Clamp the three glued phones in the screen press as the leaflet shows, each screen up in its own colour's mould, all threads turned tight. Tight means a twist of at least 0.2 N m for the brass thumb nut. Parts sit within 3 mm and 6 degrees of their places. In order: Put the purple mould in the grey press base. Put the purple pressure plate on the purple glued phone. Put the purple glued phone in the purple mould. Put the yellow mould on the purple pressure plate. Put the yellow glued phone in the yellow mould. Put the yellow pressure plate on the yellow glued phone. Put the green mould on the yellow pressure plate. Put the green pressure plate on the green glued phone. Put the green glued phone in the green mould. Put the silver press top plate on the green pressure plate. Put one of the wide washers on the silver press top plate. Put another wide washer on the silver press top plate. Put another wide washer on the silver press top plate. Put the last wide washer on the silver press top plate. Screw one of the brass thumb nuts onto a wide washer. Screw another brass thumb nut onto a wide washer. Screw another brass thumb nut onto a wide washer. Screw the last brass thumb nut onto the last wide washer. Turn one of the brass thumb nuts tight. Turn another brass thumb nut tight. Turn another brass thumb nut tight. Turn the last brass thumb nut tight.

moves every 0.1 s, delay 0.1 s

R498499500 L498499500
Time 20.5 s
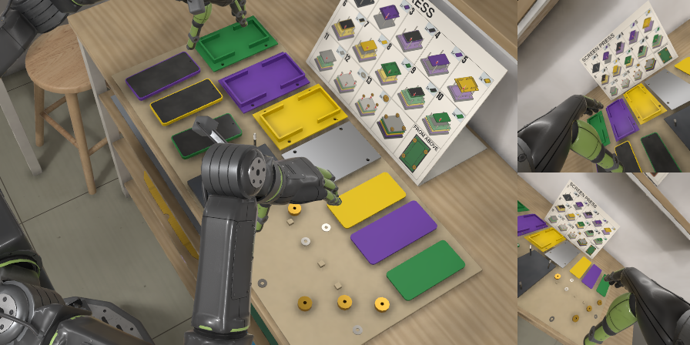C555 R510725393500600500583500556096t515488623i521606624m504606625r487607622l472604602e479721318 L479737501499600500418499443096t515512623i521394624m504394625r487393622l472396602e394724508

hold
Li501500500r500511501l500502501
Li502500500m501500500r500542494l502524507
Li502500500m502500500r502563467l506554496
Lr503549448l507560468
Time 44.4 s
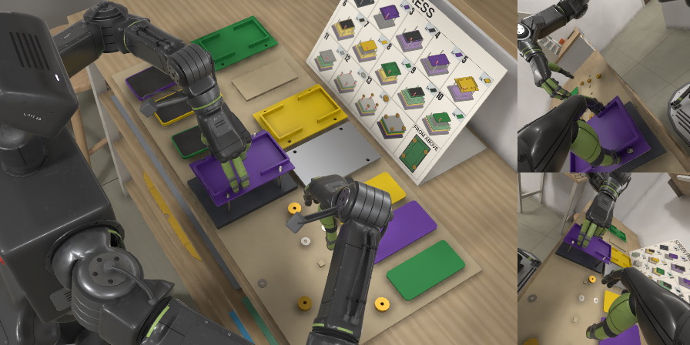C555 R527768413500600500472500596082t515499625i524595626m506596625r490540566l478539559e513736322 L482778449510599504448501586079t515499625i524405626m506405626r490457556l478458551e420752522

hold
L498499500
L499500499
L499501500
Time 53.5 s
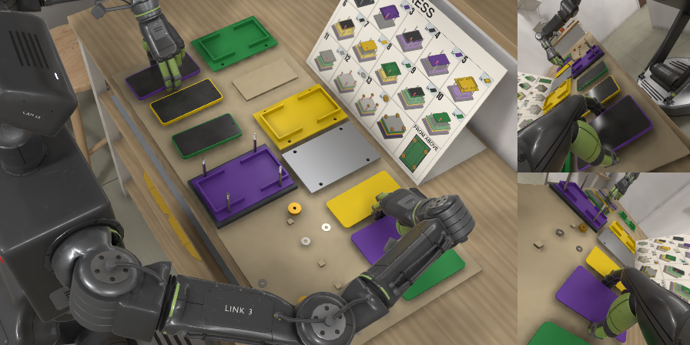C555 R565795423510599505449500586074t515504625i523593625m506592625r490540566l478539559e520746353 L442796530500600500445500584073t515498624i524410625m506410626r490460567l479461559e362740529

Ri500495500 Lt501475500i499510501m500508499r500500497l500499498
Rt500498500i500494500 Lt503460495i499519500m499517497r500500497l501500497
Rt500510501m500496500r500500499 Lt503459493i499521499m499519497r500500497l501500497
Rt501527499i499488500m500487498r500500497l501501498 Lt503459492i499523498m499520496r500500497l501500498
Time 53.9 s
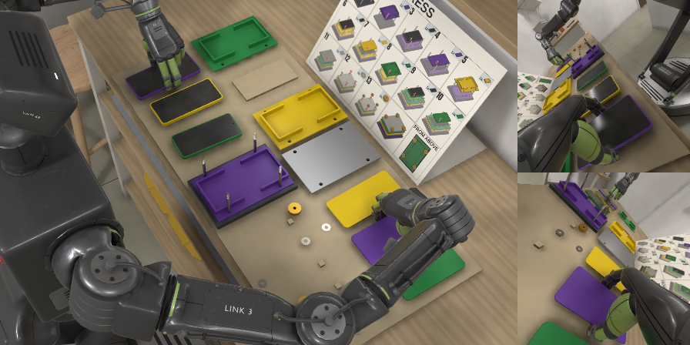C555 R565795423510599505449500586076t515500624i523590625m506591625r490540566l478539559e520746353 L442796530500600500445500584070t515495625i524410626m506410625r490460563l479461557e362740529

Rt502541494i499480499m500481497 Lm500521496r500500497l500500498
Rt503542493i499477499m499479497r500500497l501501497 Lr500500497l500500498
R500498499t502539493m499479496r500500497 L500497499m500520497l500500498
R500491499t502536495i499478499m499480497r500500497l500500498 L500489499t503460493i498521499m499519497r500499497l500499498
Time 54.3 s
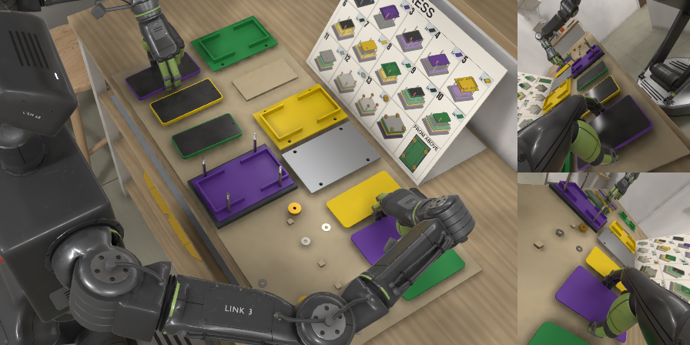C555 R565795423509599505449500586070t515505625i524590625m506590625r490540563l479540556e520746353 L442796530500600500445500584070t515495625i524410626m507410625r490460560l479461554e362740529

R499481499t501533495i499480499m500482497r500500497l500500498 L500479499t503461494i498520499l500499498
R499467499t501531496i499482499m500484498r500500497l500500498e504482498 L499466498t503463494m499517497
R498458498t501530497i499484500m500485498l500501498 L499456497i499519499r500499498l500499499
R492454497500501500500t502529497m500486498r500501497l500501498 L504453491m500517498
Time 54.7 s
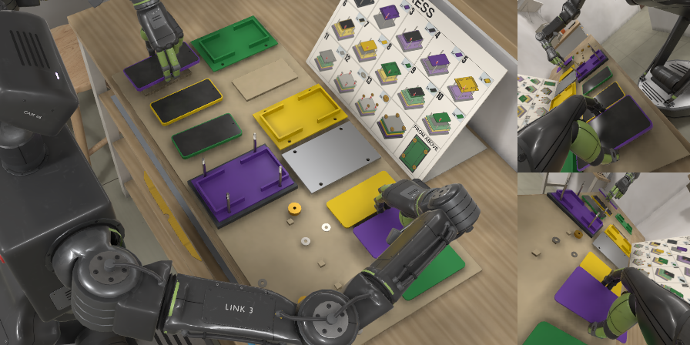C555 R566785423510599505449501586070t515504625i524589625m506589625r490540559l479540554e521742352 L443785529500600500445500584070t515495625i523410626m506410625r490459557l479460552e362738529

R484457495500503501500t502527498i499486500m500487499l500501498 L510459481t502464495r499499499l500499499e511496504
R471469490499506503500t502526498 L517472469499501500500e514501504
R460484487498508504500r500501499l500501499 L522486460498501500500e520505505
R454494485498509504500m499487498 L525495456498501500500
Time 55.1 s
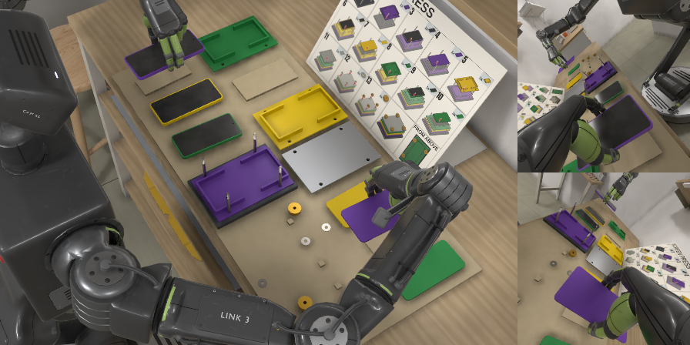C555 R558770421509600504453501588071t515504625i524589626m507589625r490541557l478541552e521736344 L447771522500600500445500584070t515495625i524410626m507410625r490458556l478459551e365736530

R452498485499509504500 L525498456498501500500
R454498486499509504500r499502499 L525498456498500499500
R458500488499509504500e487495470 L525499456498500499500
R467500491500507504500e490495479 L525499456498501500500
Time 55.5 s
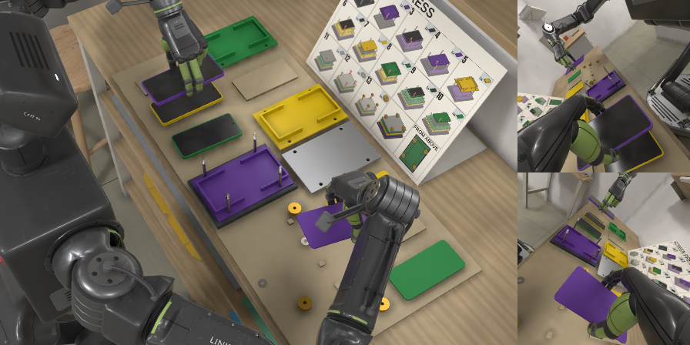C555 R536769414503600500468501595071t515504624i524589626m506589625r490542556l478542551e515737328 L460770500500600497446503584070t515495625i524410626m507410625r490458556l478458551e376741532

R478499493500504503500 L525499457498501500500
R489499496 L525499457498501499500
L525499456497501499500
L525498457
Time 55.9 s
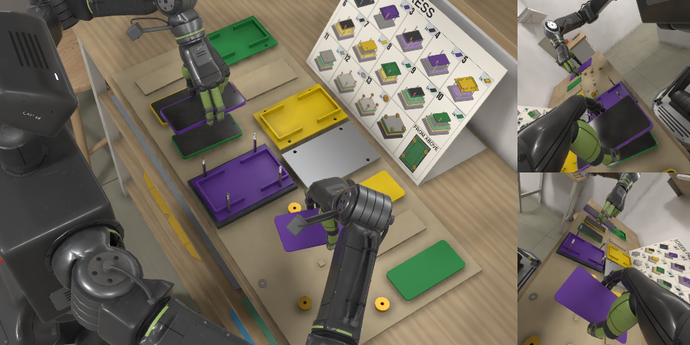C555 R527769412500600500473500596071t515504624i524589626m506589625r490543556l478542551e512735321 L471771481500600493448506585070t515495625i524410626m507410625r490458556l478458551e392745531

L524499457498500499500
L524499456498500499500
L523500458498501499500
L520506464
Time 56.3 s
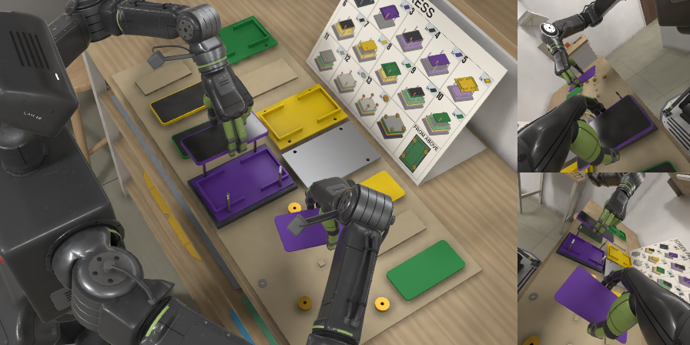C555 R528769412500600500473500596071t515504624i524589626m506589625r490543556l478542551e512735321 L482771461500600490448508585070t515495625i524410626m507410625r490458556l478458551e411749527

L516515471499500499500
R498499500 L509523484499500499500e508511492
L502527496e497512497
L499525501e493512499
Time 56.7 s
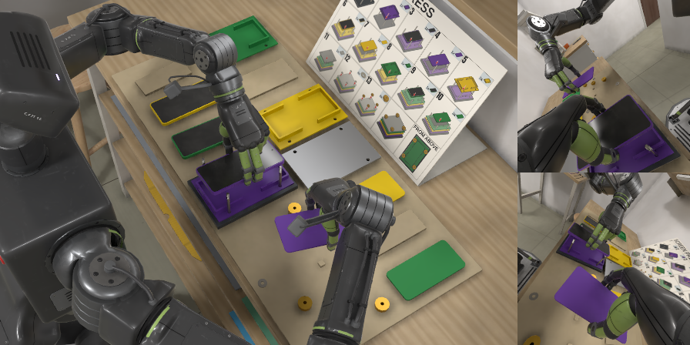C555 R528769412500600500472500596071t515504624i524589626m506589625r490543556l478542551e512735321 L489779451501599489449510586070t515495625i524410626m507410625r490458556l478458551e421753521

L498520501
L499509501
L499503500
hold
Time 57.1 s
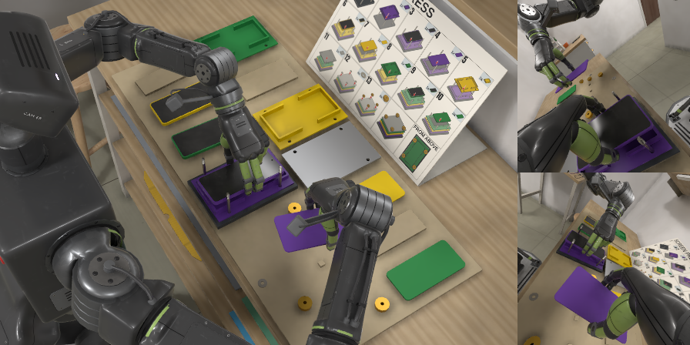C555 R528769412500600500472500596071t515504624i524589626m506589625r490543556l478542551e512735321 L489786451501599489449510585070t515495625i524410626m507410625r490458556l478458551e419757521

L498498500
hold
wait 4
R498498501 L498499501
R498498502
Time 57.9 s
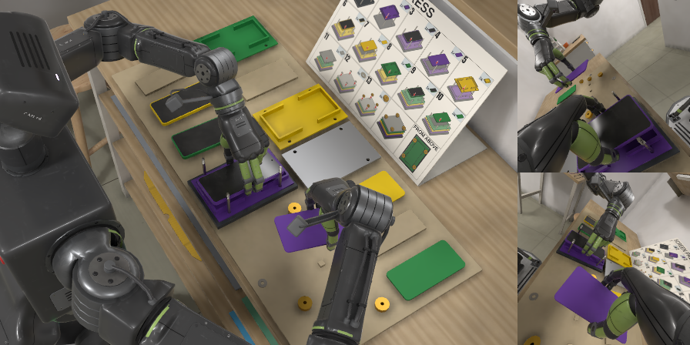C555 R528769412500600500473500596071t515504624i524589626m506589625r490543556l478542551e512735321 L489786451501599489449510585070t515495625i524410626m507410625r490458556l478458551e419757521

hold
L499498501
hold
Rt500527498
L499501501
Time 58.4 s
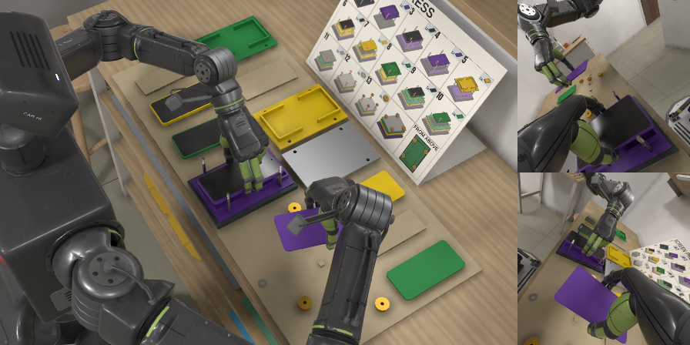C555 R527769412500600500473500596071t515504624i524589626m506589625r490543556l478542551e512735321 L488786451501599489449510585070t515495625i524410626m507410625r490458556l478458551e418757521

L500504502499500500500
L500505501
L499504501
Rt502528497i499485499 L499502502
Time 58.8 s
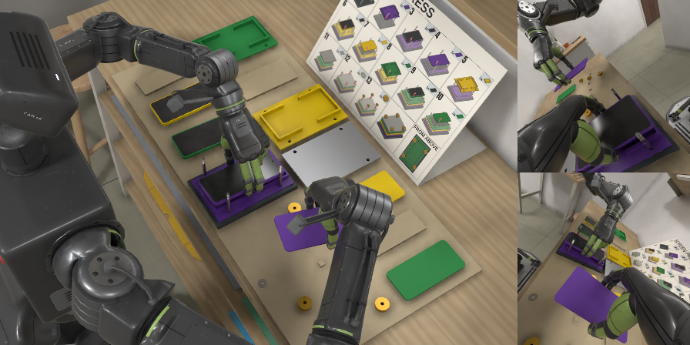C555 R527769412500600500473500596071t514504624i524589626m506589625r490543556l478542551e512735321 L489788452501599488449511585070t515495625i524410626m507410625r490458556l478458551e418758521

L500500504
L501498505
L500498505501500500500
Rt502526499i499487500m500488499 L499500503503500501500
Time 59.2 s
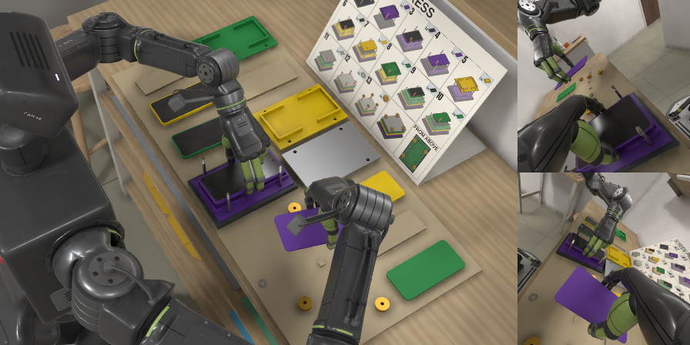C555 R527769412500600500473500596070t514504624i524589625m506589625r490543556l478542551e512735321 L489789453501599488449511585070t515495625i524410626m507410625r490458556l478458551e417758521

Rt502523499i499488500m500489499 L499502501506500501500
Rt502522499i499489500m500490499 L499503500507500500500
L499503499506500500500
Rt501523499 L499504499505500500500
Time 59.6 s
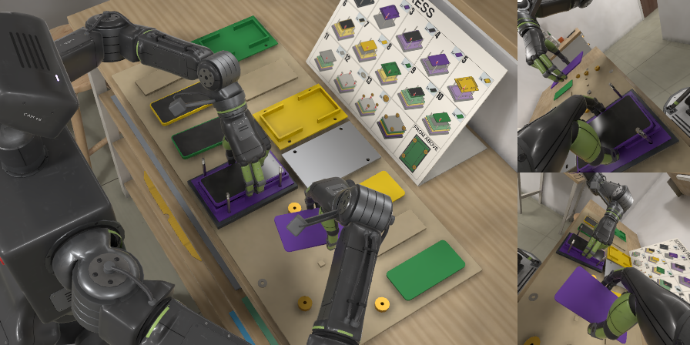C555 R527769412500600500473500596071t515503624i523589625m506589625r490543556l478542551e512735321 L489790453500600496449503586070t515495625i524410625m507410625r490458556l478458551e419757520

L499504499
L498502499501500500500
hold
hold
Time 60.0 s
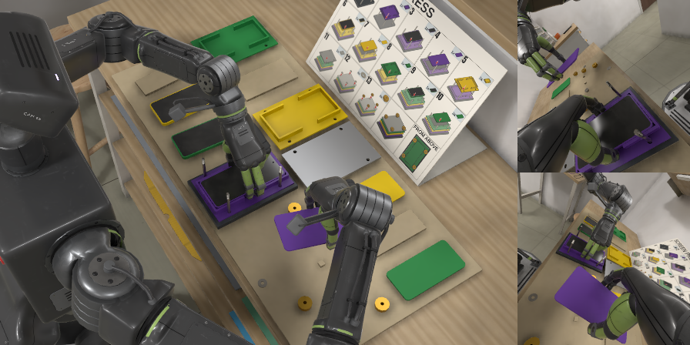C555 R527769412500600500472500596071t515503624i523589625m506589625r490543556l478542551e512735321 L489792453500600500449500586070t515495625i524410625m506410625r490458556l478458551e420757520

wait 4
L499500500t500482499i499510500m500509499
Lt499500500i500501500m500501500
Lt500502500i500498500m500498500
R499499500 Lt500503500i500496500m500495500
Lt501509500i500490500m500489500r500501502l500501501
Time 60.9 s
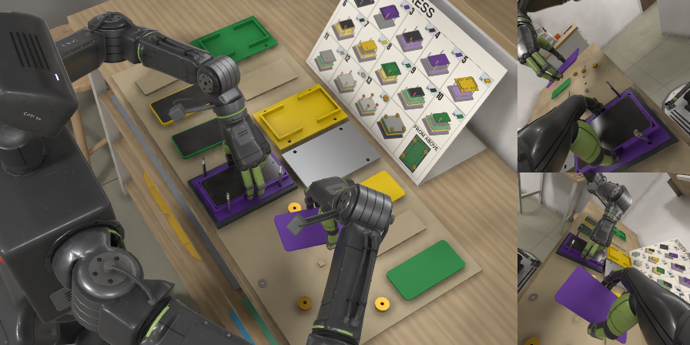C555 R527769412500600500473500596071t515503624i523589625m506589625r490543556l478542551e512735321 L489792453500600499449500586074t515498625i524409625m506409625r490458556l478458551e420757520

Lt500509500m500488500r501503503l501503503
L499500500i500496500m500490500r500501506l501502505
Lt500501500m500494500r500500504
L499495500r500501503l500500502
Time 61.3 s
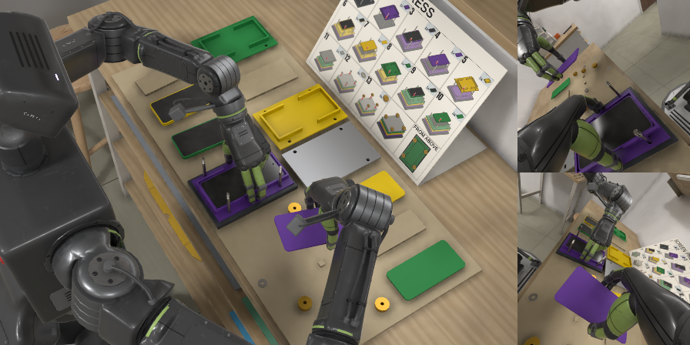C555 R527769412500600500473500596071t515503624i523589625m506589625r490543556l478542551e512735321 L489792453500600500449500586094t515507625i524399625m506398625r490460560l479461554e421757520

L499485500r500500502l500500504
R495498504 L499471500m500503500r500500502l500500503
R489498510501498500500 L498460500m500505500r500500502
R481499519502496500500 L496455505500499500500r500500502l501500501
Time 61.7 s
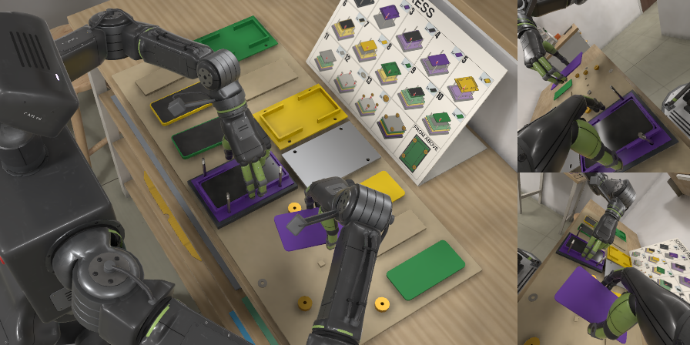C555 R527769413500600500473500596071t515503624i523589625m506589625r490543556l478542551e512735322 L489786453500600500449500586094t515507625i524400626m506395625r490460564l478461559e422754520

R473499528502495500500 L493456515500498500500
R468499533502494500500 L489469529500496500500
R466499536503494500500 L485486541500494500500e469489517
R465499537503494500500 L482497547500493500500
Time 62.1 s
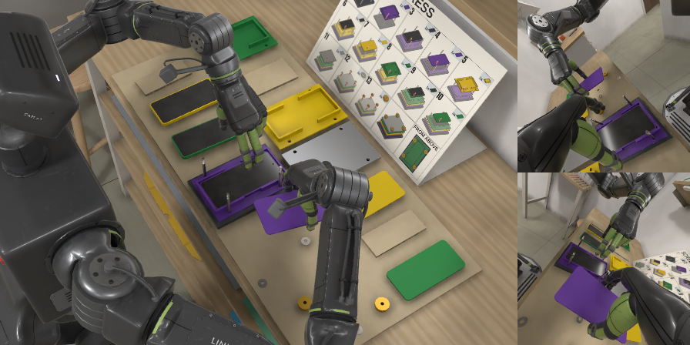C555 R517769424500600503465497594071t515503624i523589625m506589625r490543556l478542551e516737329 L487769460500600500446500584092t515507625i524400626m506399625r490460565l479461559e420746524

R465499537503493500500e510503533 L482500549500493500500
R465499536504493501500e508504535 L482501548500493500500
R465500535504493501500e506505537 L483501548500493500500
R468504532503494501500e504507536 L483501547500493500500
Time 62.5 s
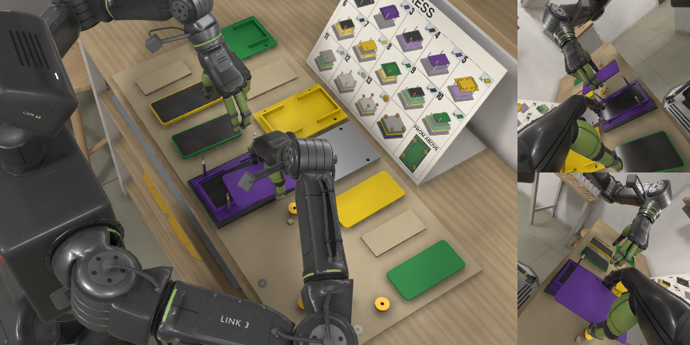C555 R502769441499600507456493590071t515503624i523589625m506589625r490543556l478542551e520739344 L479768481500600500437500578092t515507625i524400626m506399625r490460565l479461560e402744530

R473512528502495500500e502509530 L483501545500494501500
R482520518502497500500 L486501538500495501500
R492526507 L490500526500496500500
R499527500 L494500514501497500500
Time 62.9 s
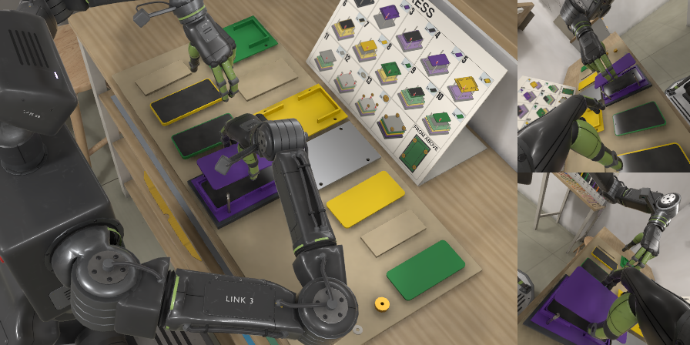C555 R490775453497599510450490586071t515503624i523589625m506589625r490543556l478542551e521743357 L473769501500600499430500572092t515507625i524400626m506399625r490460565l479461560e388742532

R500523498 L498499505
R500515498
R500506499
hold
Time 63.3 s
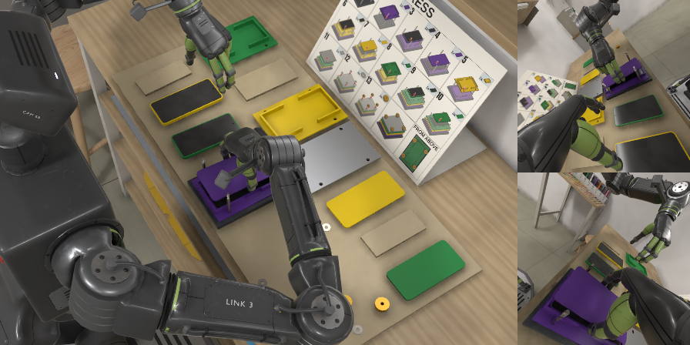C555 R490785454497599511450489586071t515503624i523589625m506589625r490543556l478542551e520749356 L471770505500600500428500570092t515507625i524400626m506399625r490460565l479461560e385741532

hold
hold
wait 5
R500499498 L500498498
hold
